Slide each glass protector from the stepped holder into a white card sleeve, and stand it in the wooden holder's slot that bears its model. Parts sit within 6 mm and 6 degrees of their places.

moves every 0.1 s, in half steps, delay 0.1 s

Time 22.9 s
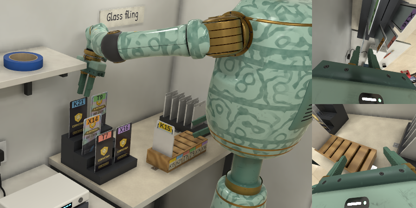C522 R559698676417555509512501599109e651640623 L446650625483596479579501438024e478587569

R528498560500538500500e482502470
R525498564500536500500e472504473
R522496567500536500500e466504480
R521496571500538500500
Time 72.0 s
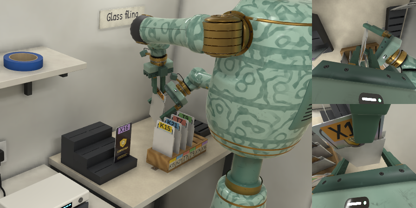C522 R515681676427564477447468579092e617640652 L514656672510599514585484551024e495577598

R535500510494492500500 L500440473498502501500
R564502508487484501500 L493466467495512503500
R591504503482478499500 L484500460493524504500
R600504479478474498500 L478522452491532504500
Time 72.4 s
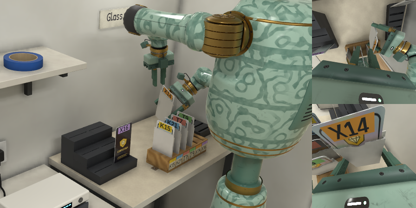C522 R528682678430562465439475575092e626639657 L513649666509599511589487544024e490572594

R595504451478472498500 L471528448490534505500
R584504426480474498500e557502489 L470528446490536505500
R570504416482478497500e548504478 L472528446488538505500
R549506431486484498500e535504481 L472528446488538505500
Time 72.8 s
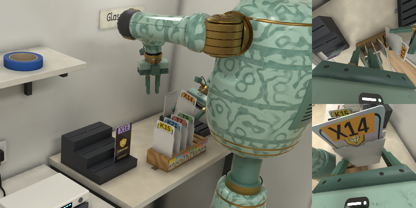C522 R546683664439557444427486566092e639639655 L507655654506600501598494519024e486575589

R532506455492490500500 L472524452490534505500
R515504477496494501500 L479518465492526506500
L486512475494518505500
R501500498 L493506488
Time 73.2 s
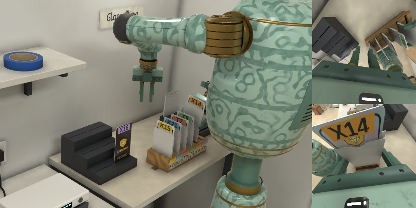C522 R550683658442554439423489563092e642640653 L502660646502600494600498499024e484577585

hold
hold
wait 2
R505504506 L496502491498506501500
R510508509498500499500 L491506481495514503500
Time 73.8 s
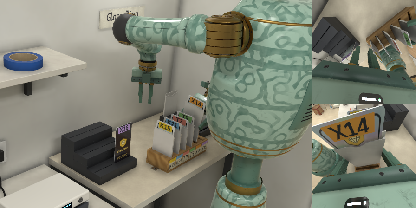C522 R550684658442554439423489563092e642640653 L502660646502600494600498498024e484577585

R508512509 L482514470493524504500
R503512503 L476518460493532504500
R505512497 L473520455490536505500
R506510495 L472520452490536507500
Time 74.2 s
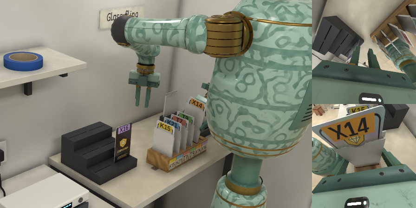C522 R552686660442554439423490563092e642640654 L497663638497599488598500478024e482579581

R505512497501500498500 L473520455490536505500
R501516498499500498500 L473520455490536505500e490502483
R498528501494498492500 L472522454490536507500
R494536505489498487500 L474520459490534505500
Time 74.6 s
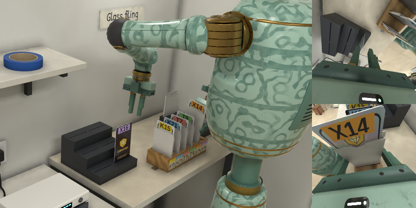C522 R552689659443554438423490563092e639640654 L491668629488598483588502453024e480580577

R494540505491500487500 L480516467493526504500
R495538503494502492500 L488510478495516503500
R498528501 L495504488497508503500
R499518502501500498517 L499500496
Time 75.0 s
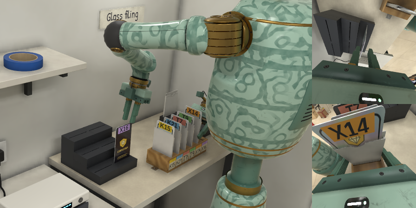C522 R551698660447554435422500563092e633640657 L487671622482596480578501438024e479581575

R502510501
hold
hold
R501496502
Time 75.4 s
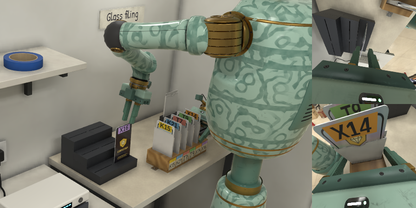C522 R551700660447554435422500563109e632640656 L487671622482596480578502438024e479581575

R509492513
R517486521
R519484528500502500500
R518484532499506502500
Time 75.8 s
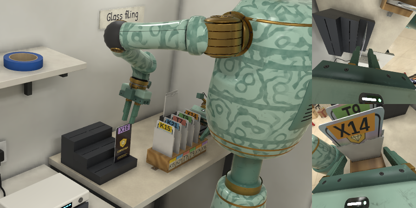C522 R553698664447555435423500563109e635639659 L487671622482596480578502438024e479581575

R509490534499516502500e514500496
R499494533500526500500
R493496531500532500500
R492498533500536500500
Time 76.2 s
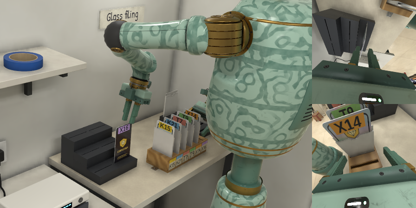C522 R554696671438554443432500574109e638639657 L487671622482596480578502438024e479581575

R491500533500538500500
R490498535500538500500
R491498533500538500500
R491500533500538500500
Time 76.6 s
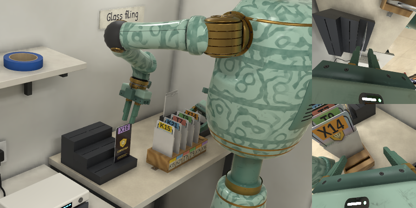C522 R552695679425554462455501589109e642640651 L487671622482596480578502438024e479581575

R490498535502536501500
R489498537500536500500
R488498540500538500500e489508466
R490498543500538500500
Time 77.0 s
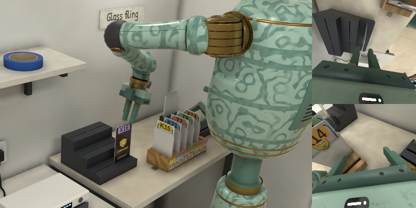C522 R550695686418555484481501598109e641642645 L488671622482596480578502438024e479581575

R487496546502538501500
R485496552502536501500
R484496564500536500500
R480496575500538500500
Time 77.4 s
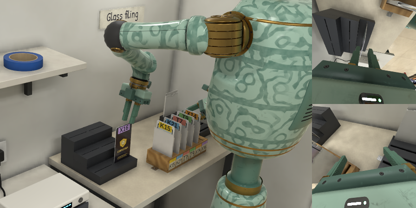C522 R547695697416554507509500600109e636643641 L487671622482596480578502438024e479581575

R479498588500538500500
R477500595500538500500
R477504593501538498500
R479506586501538498500
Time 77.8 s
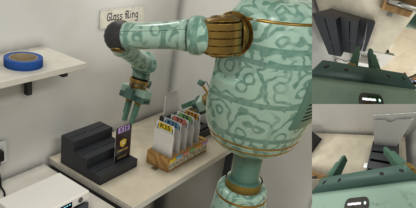C522 R542695717421554530536501593109e624642646 L487671622482596480578502438024e479581575

R485506575501538498500
R488506563500536500500
R491506545500526500500
R494504529501518498500
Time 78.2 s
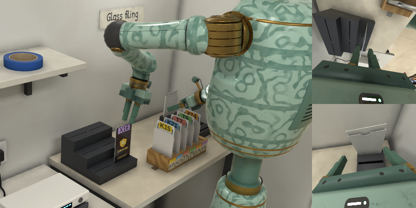C522 R539696732432554549559501581109e613640649 L487671622482596480578502438024e479581575

R496502513501510498500
hold
hold
hold
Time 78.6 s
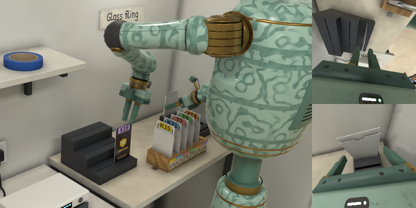C522 R538697734435555553563500577109e610639649 L487671622482596480578502438024e479581575

hold
R490506507 L500518500
R479512517 L498536501
R475514520 L498544501
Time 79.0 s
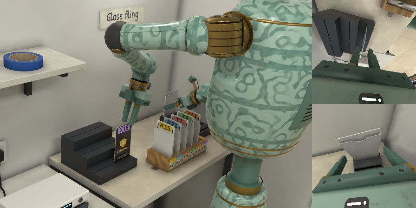C522 R536698736435555553563500577109e608638653 L487675622482596480578502438024e480584576

R478514519 L499538504501500498500
R488508511 L501522502
L502508499
L501500498
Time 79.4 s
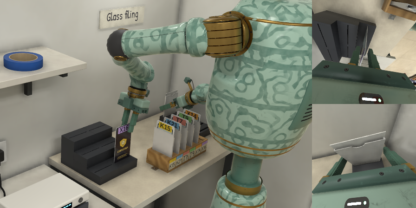C522 R533700739435555553563500577109e606635659 L487680623483596480578501438024e481587576

R501500498500500500460 L501498498500500500476
R500500500500500500460 L500498500
R500498500500500500460
R500498500500500500490
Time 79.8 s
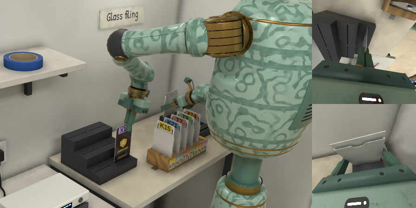C522 R533700739435555553563500577092e606635659 L487680623483596480578501438001e481587576

R501496498499500502490 L500496500
R498480499499500502490 L500482500
R501462498500498500500 L500466500
R499448496502494499500 L500454500
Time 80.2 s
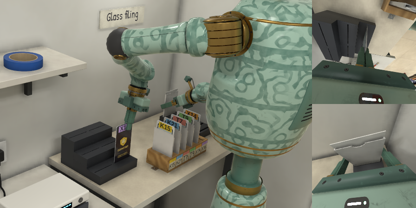C522 R533696739435555552563500578092e605636656 L487677623483596480578501438001e480585576

R496444486502490499500 L503448503502496501500
R489452468505480497500 L513448514504484499500
R480470446510468495500 L520452525505474497500
R475482436512462495500 L528450533505468497500
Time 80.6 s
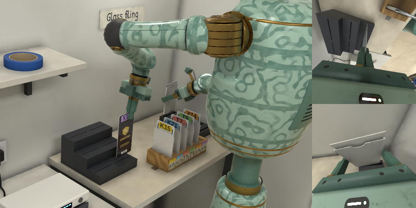C522 R530687732429555545551495586092e608639649 L489666626486597481584502446001e479578576

R474490432510462495500 L531444538505466497500
R474494430510460495500 L533440539506464495500
R474494430510460495500 L533440539506464495500
R476494433510460495500 L533440539506466495500
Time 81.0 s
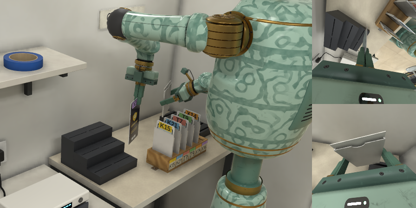C522 R525685718421555528525486596092e613640648 L496653634494598482596501471001e481571581

R475494435510462495500 L533438539507466496500
R477496435510462495500 L532436540507464496500
R480494434510460495500 L532436540506464495500
R480492434510460495500 L532438540506466495500
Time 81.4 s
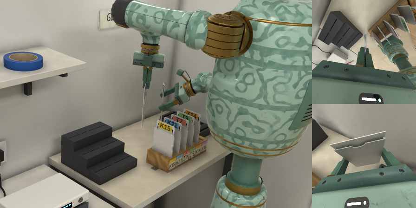C522 R520684704419557509496478598092e615641648 L503640643501599487600499497001e483562585

R480492432510462495500 L531440542507466496500
R481492430510462495500 L531442544507464496500
R483492430510460495500 L530446546507464496500
R484492433510460495500 L530454548507466496500
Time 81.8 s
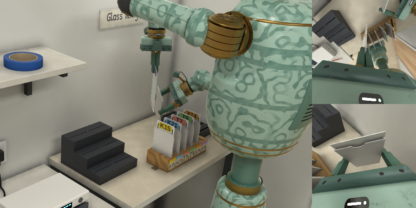C522 R516682689421561491468472590092e615640649 L510627653507600493597495523001e487555590

R485494435510464495500 L529460550507466496500
R488496449507472496500 L527472551507466496500
R493496467505480497500 L523484548507468496500
R499498483 L516502538506478495500
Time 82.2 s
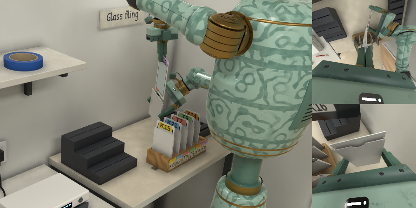C522 R513681678426564478449468580092e614640650 L515621664510599501588491547001e493552595

L509512526503486497500
L503510511
L501502502502498501500
hold
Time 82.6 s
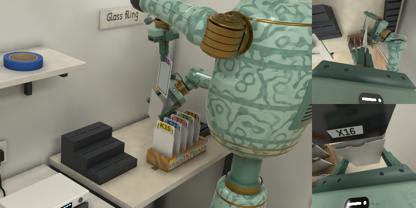C522 R513681677427564478448468579092e614640650 L517623667512599503585489552001e494553597

hold
hold
L489516501
L479532502501498502500e498516501
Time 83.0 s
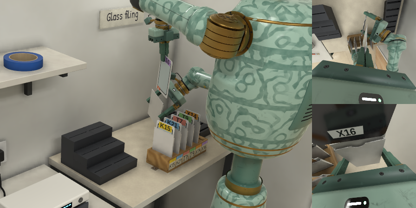C522 R513681677427564478448468579092e614640650 L516624667511599503585489552001e494554597

L480528498e498510501
L485512496
R500498500 L490506497
L496510501
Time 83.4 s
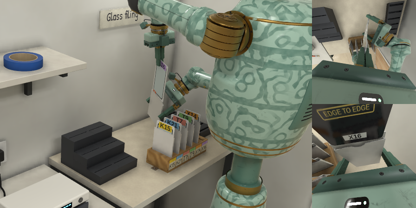C522 R513681677427565478448468579092e614640650 L512628667511599504584488552001e493556597

L496508505
L496506507
L498506508
L498510506
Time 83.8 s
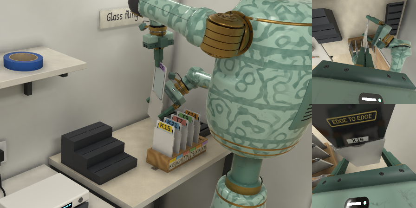C522 R513681678427564478448468579092e614639651 L512630669512599504584488552001e494558598

L500518500503498503500
L503530497510498503500
L504546495515500504500
L504560499515500504500
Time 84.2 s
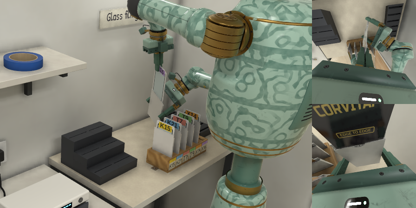C522 R513681677427564478448468579092e614640650 L512637669510599510585486552001e492561596

L503574511510498503500
L502582523
L500580529
L501570525
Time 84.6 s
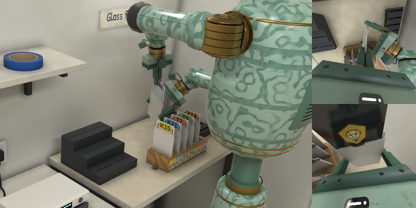C522 R513681677427564478448468579092e614640650 L512653673510599514584484551001e495573599

L499548516
L500526508499500502523
L501510504
hold
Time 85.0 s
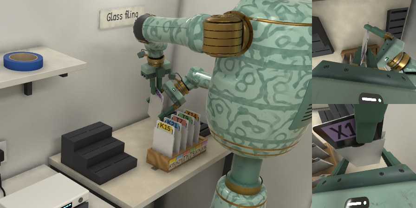C522 R513681677427564478448468579092e614640650 L512661675509599514585485551024e500579601

L500500500
L501496498
L500480492
R502500501500498500500 L502462486e479460488
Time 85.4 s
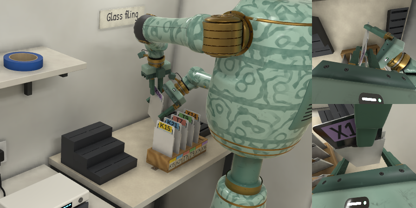C522 R513681678427564478448468579092e614640650 L512659675509599514585485551024e499578601

R512498508496496499500 L502446478
R530498519494492500500 L503438470500500500500
R557500533490486499500 L500448450
R578500539484480497500 L496468428
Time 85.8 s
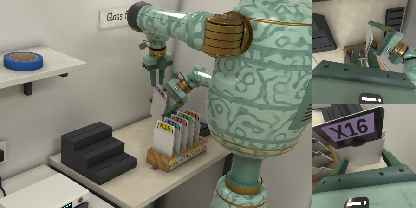C522 R520681682428563471443472577092e617639655 L512648668508599515585485551024e491567595

R594498529482478499500 L492478406
R599496510482478499500 L492476391
R597498474484480497500 L493474386
R591500445486482498500 L494472392
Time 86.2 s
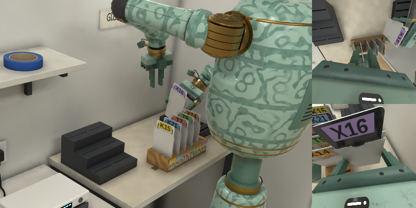C522 R540681684435560453432482571092e629637662 L511643647509598515584485551024e480558579

R582506426486482498500 L495478415
R572512423486484498500e559506469 L495486444e487478459
R555512441490488499500 L498494472
R534508460494492500500
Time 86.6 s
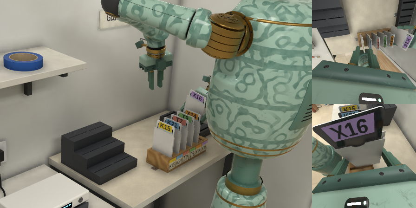C522 R555683669441556442425488565092e642638656 L510639634509598515584485551024e476553569

R517506478
R507502492498498499500
hold
hold
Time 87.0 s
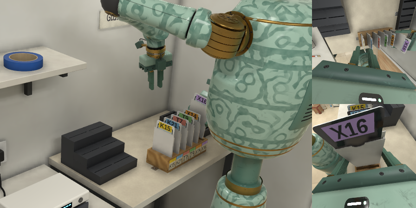C522 R557683667442555439423489563092e644638656 L510639634509599514584485551024e476553569

hold
R505504506498500501500
R508508509496498501500
R508512509
R505514504
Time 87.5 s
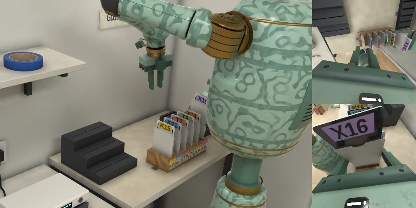C522 R558684668443553438423490563092e643638657 L510639634509599514584485551024e476553569

R504512499
R506510495 L501500498
R504512495
R501518498499500498500
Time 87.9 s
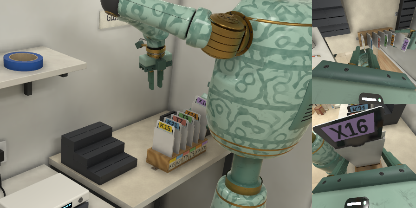C522 R559687668442553438423489563092e643638656 L510639634509599514584485551024e476553569

R498528501493500490500
R494536505489498487500
R494540505491498487500
R498538501495500490500
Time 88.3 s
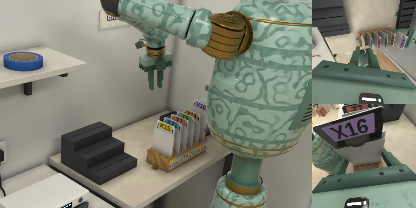C522 R558693669446553435422497563092e637638659 L510639634509599514584485551024e476553569

R498528499
R500518500500500500517
hold
R500502500
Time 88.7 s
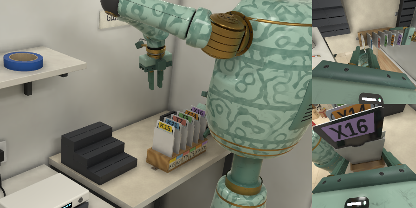C522 R558699669447553434422500563092e633638660 L510639634509599514584485551024e476553569

hold
hold
hold
hold
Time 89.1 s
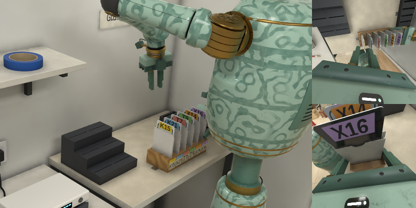C522 R558699669447554434422500563109e633638660 L510639634509599514584485551024e476553569

hold
R502498501
R505490506501500498500
R509482511503502497500e515500498
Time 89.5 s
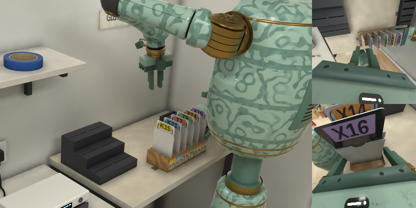C522 R558698669447554434422500563109e634638660 L510639634509599514584485551024e476553569

R513480514509506490500
R515484515515512484500
R517492513518514480500
R523498513519516478500
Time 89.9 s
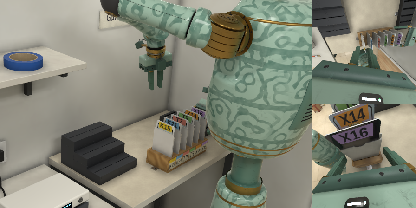C522 R561695673449566444427502568109e641638659 L510639634509599514584485551024e476553569

R529508515521516477500
R530516517521516479500
R521508527518514482500
R512494539515510484500
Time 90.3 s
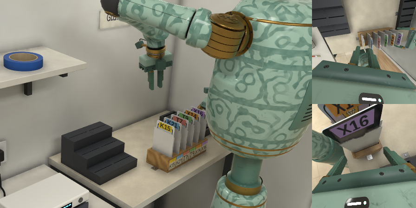C522 R567697677455580460436502577109e648637657 L510639633509599514584485551024e475553569

R503484540516512480500e496496515
R497480539519514478500
R499486527515512484500
R502494515509506490500
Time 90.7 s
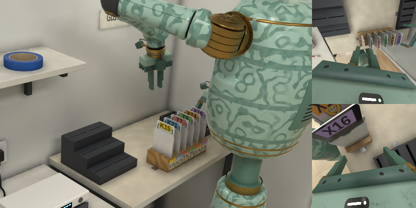C522 R567694685464590474443501582109e647636661 L510639634509599514584485551024e475553569

R500498506506502495500
hold
R500500500500500500500
hold
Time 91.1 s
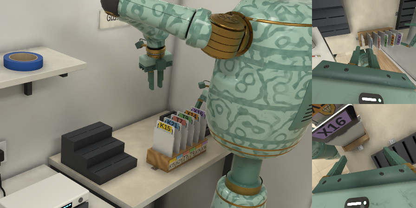C522 R567694686466591477444501583109e647636661 L510639634509599514584485551024e476553569

hold
hold
hold
hold
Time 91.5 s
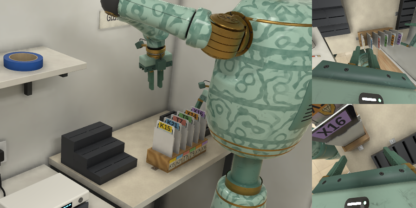C522 R567694686466591476444501583109e647636661 L510639634509599514584485551024e476553569

hold
hold
